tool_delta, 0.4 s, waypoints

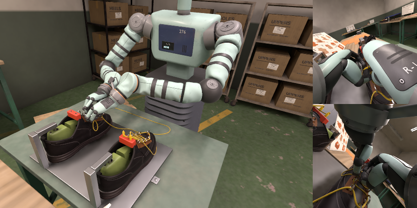R -230 387 544, -25 76 -60, -36 -65 -67, 0, tips 15 32 90, 16 44 91, 6 37 56. L -216 395 535, -52 86 5, 41 19 89, 4, tips 14 -27 90, 15 -51 91, 5 -37 60. Base. Camera 491, 3 50 86, 100 -6 0

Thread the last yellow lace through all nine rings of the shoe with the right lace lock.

R487501492502493493501t500502499i500499498m500500501 L503499483506504502501t500501500i499499500m500500501 B500500500
